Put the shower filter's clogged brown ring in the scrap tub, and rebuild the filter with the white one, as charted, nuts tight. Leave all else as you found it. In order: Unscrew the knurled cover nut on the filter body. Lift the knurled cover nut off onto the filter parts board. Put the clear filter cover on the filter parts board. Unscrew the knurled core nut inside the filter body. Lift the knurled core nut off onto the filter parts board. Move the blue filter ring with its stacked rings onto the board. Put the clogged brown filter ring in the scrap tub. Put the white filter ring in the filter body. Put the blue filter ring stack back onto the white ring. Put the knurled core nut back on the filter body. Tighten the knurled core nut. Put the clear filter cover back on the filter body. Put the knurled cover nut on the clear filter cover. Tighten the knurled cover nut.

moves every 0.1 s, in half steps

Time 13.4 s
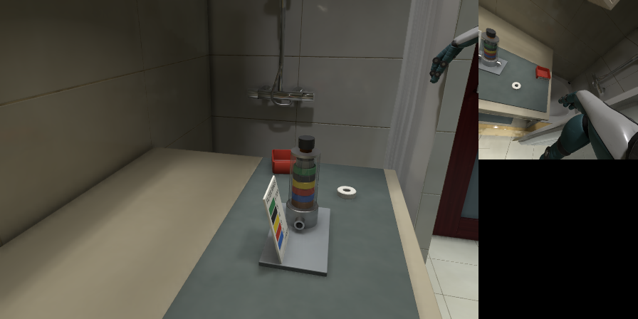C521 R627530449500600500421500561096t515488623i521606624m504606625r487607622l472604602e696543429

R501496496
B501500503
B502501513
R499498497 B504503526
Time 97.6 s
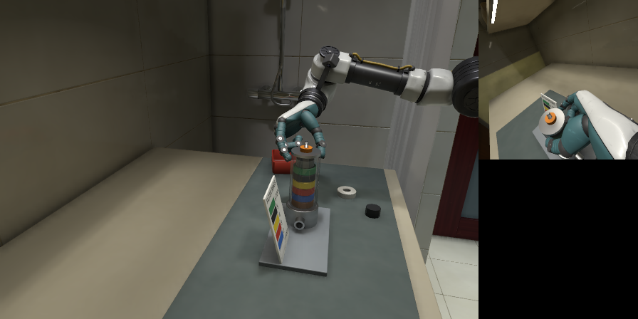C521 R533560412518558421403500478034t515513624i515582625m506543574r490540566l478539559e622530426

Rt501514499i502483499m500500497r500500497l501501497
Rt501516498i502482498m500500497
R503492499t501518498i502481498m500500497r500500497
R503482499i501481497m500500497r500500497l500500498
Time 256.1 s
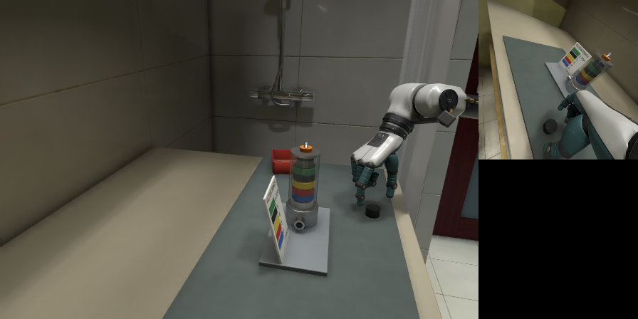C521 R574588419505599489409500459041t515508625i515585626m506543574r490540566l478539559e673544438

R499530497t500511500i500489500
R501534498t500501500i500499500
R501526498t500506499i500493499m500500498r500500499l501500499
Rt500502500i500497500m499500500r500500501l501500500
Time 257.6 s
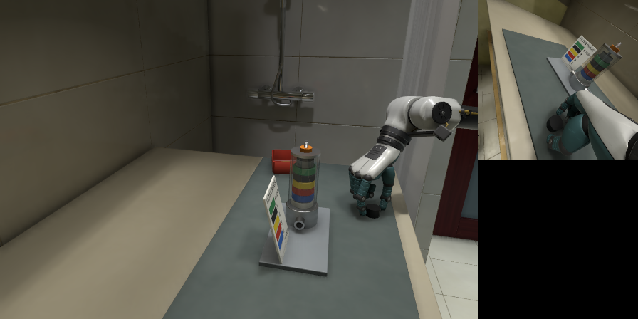C521 R574595419505599489409500459024t515520624i515574626m506543574r490540566l479539559e673548434

Ri500495500
Rt500504500i500494500
Rt500504500
Rt500504500i500494500
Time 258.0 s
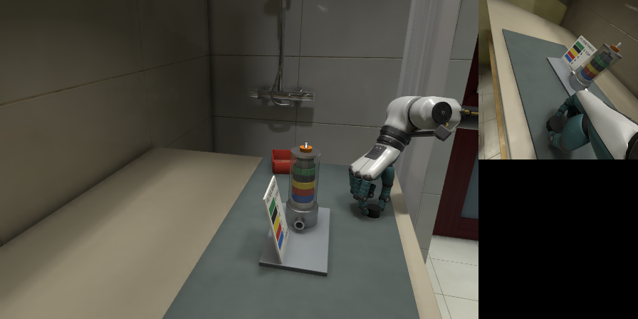C521 R574595419505599489409500459017t515524625i516568626m506543574r490540566l479539559e673548434

Rt500501500i500497500
Rt500503499i500495499r500500499
Rt501508498i501491497m500500497r500500497l500500498
Rt501511498i501490497
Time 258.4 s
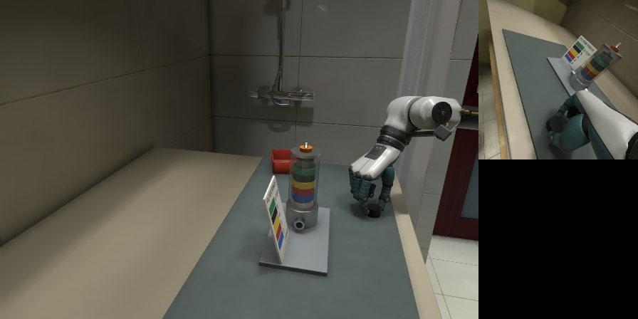C521 R574595419505599489409500459015t515525624i516566625m506543573r490540565l479539558e673548434

R499490497t501512497i501489497m500500497r500500497l500500497
R499472497501498498500m500500497r500500497
R497446497500492500500m500500497r500500497l501501498
R493420496500484500500m500500497r500500497l501501498
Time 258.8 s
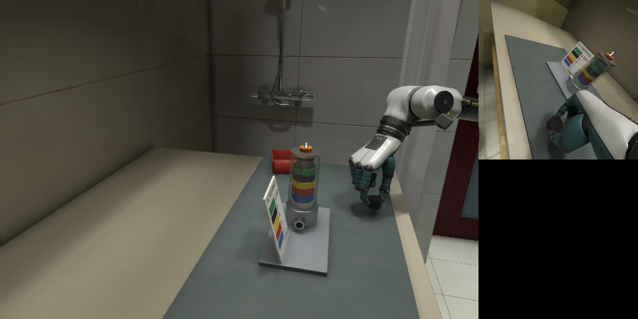C521 R573587419505599489411500455014t516526624i515566625m506544569r490540561l479540555e672545437

R487404496500480500500
R477394492500478500500t500511498i502488497m500500497r500500497l500500498
R463394490500476500500m500500497l500500498
R450398485500474500500m500500497r500501497l500500498
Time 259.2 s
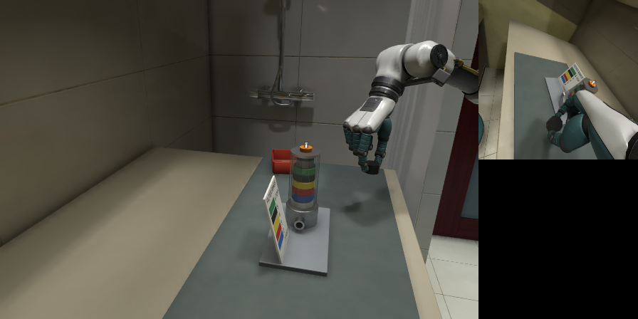C521 R567566418507599491419500441014t515525624i515566625m506544566r491540559l479540553e662538444

R436410483500474500500t500512497m500500497l500501498
R424420481501476498500
R412428479500476500500
R408438478500476500500m500501499r499501499l500501499
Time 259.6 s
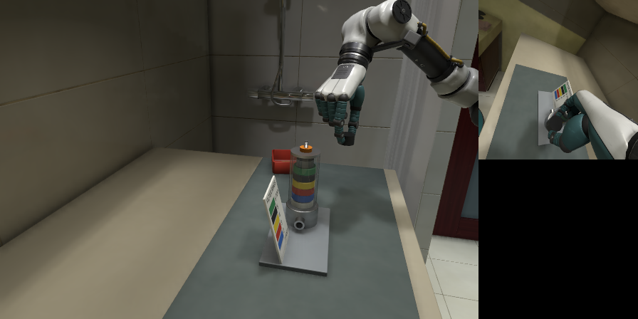C521 R551550414509599492431500427014t515526624i515566625m506544563r491541557l479541551e635538431

R408450478500478500500
R411458476500476500500
R427476480502478501500m500501500r500502499
R456500487502484501500
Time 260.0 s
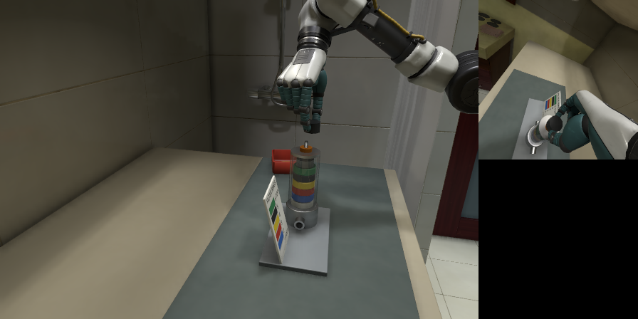C521 R533544410511599493445500417015t515526624i515566625m506545563r490543556l478542551e611525415

R485514495501492503500
R498510499501496503500
hold
hold
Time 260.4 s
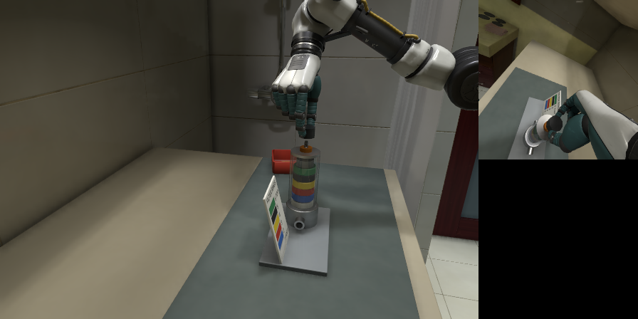C521 R532546410510599494447500415015t515526624i515566625m506545563r490543556l478542551e609523413

hold
hold
hold
R505494497
hold
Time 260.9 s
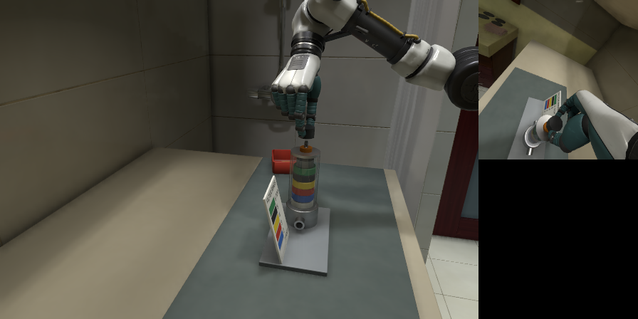C521 R532546410510599494447500415015t515526624i515566625m506545563r490543556l478542551e609523413

hold
hold
hold
R502498494
R501498492
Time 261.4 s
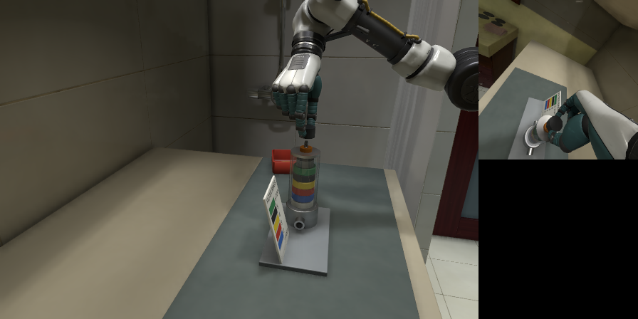C521 R532546410510599494447500415015t515526624i515566625m506545563r490543556l478542551e609524413

R503502492
R501504496
R503506499
R503506499
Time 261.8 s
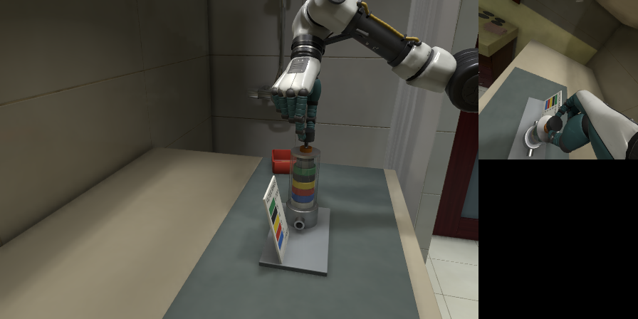C521 R532548409510599494447500415015t515526624i515566625m506545563r490543556l478542551e609524412

R503506497
R503506497
R503506497
R503506499
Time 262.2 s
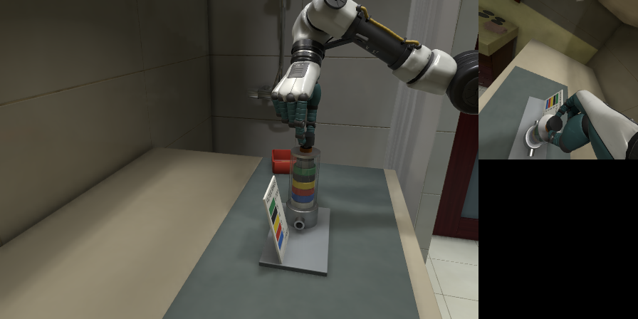C521 R532550409510599494447500415015t515526624i515566625m506545563r490543556l478542551e610525412

hold
R503496497t499511497i501489497
hold
hold
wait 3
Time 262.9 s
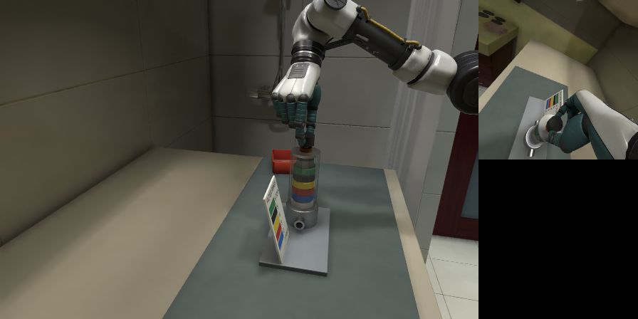C521 R532550409510599494447500415015t514526624i515566625m506545563r490543556l478542551e610525412

R503496499500540500500
R504498501500582500500
R506496500502604501500
R506496500502610501500
